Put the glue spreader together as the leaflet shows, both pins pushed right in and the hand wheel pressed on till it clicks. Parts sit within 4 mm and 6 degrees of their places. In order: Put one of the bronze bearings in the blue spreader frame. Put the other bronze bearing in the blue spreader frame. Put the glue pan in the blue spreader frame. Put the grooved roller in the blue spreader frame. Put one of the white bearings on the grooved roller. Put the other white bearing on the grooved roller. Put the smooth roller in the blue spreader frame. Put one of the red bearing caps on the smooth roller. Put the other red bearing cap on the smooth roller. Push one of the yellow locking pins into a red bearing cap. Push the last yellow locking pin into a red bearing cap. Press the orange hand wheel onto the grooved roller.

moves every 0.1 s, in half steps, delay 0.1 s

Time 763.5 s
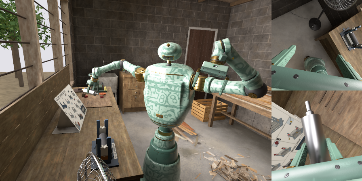C516 R396604592464593510546509588050e469540633 L585546424466591475417484553110e656546437

R534464409502460497500
R536468406504460498500
R538468407503460500500
R539470409503460500500
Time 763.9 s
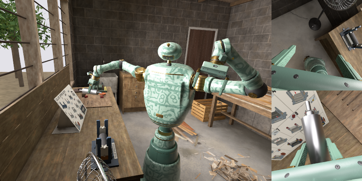C516 R402599576464593503523506597050e466541631 L585546424466591475417484553110e656546437

R541474410503462500500
R543478411503462500500e464522471
R543480411503462500500
R544480412503460500500
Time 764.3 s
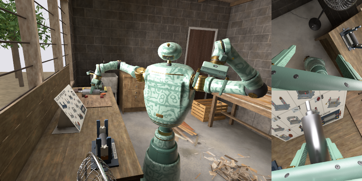C516 R412594555465593494492503600050e457545624 L585546424466591475417484553110e656546437

R547484412504460501500
R549488413503462502500
R550492415503462502500
R550494415503462502500
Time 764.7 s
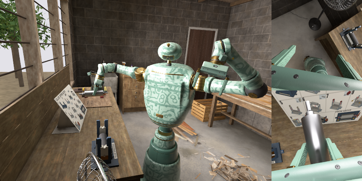C516 R421592537467593488464500593050e448551613 L585546424466591475417484553110e656546437

R552494416503462502500
R554496416503462502500
R557500415502460504500
R557504415502460504500e472530419
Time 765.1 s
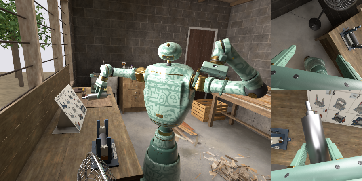C516 R432592519469593482440496580050e440559597 L585546424466591475417484553110e656546437

R558506418502462504500
R559508419502462504500
R562510419502462504500
R562512419501460506500
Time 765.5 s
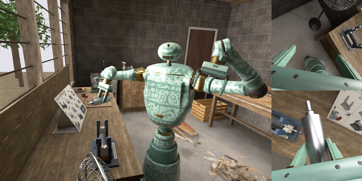C516 R444595502473593475420493560050e437565578 L585546424466591475417484553110e656546437

R564512420501462506500
R565514421501462506500
R564514420501462506500
R564516420502462504500
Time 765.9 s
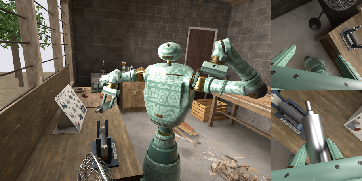C516 R457599485477592469407489535050e438572560 L585546424466591475417484553110e656546437

R562514422502462504500
R564512423501462506500
R564514423501460506500
R564514423501460506500e543534424
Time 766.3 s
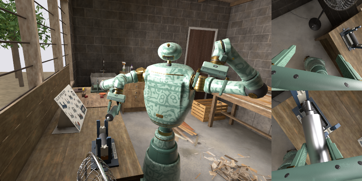C516 R470603468483592465401486508050e444578543 L585546424466591475417484553110e656546437

R560514425501462506500
R557512428501466506500
R546508445500472503500
R533504462500480503500
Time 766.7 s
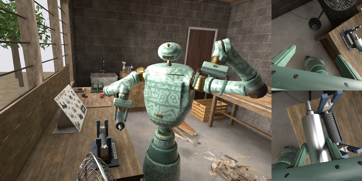C516 R481607454489592463403482485050e452582531 L585546424466591475417484553110e656546437

R517500482499490502500
R505496497
hold
hold
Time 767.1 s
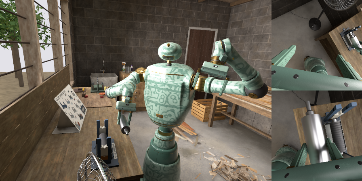C516 R485608449491592462405481476050e456584527 L585546424466591475417483553110e656546437

hold
hold
R477494497
R451494491
R422496486497500500500
